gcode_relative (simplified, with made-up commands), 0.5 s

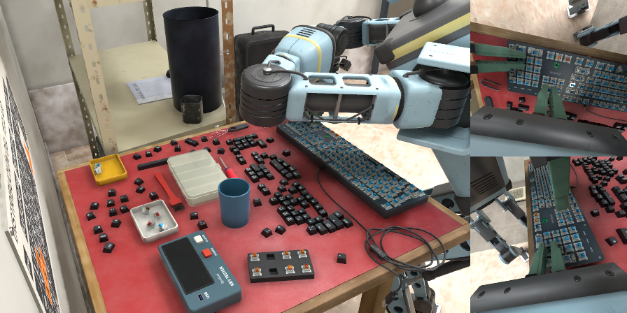R 402 51 788, -59 45 -67, 57 82 6, 10. L 365 122 829, 6 6 -100, -81 59 -2, 6. Base. Camera 70 1089 1346, 41 -73 -54, -88 -48 -2

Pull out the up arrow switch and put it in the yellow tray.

T1 G91 G1 X0.0 Y0.0 Z0.0 A0.0 B0.0 C0.0 S9.8
T2 G91 G1 X90.6 Y80.0 Z1.7 A4.3 B-4.7 C-3.4 S0.0
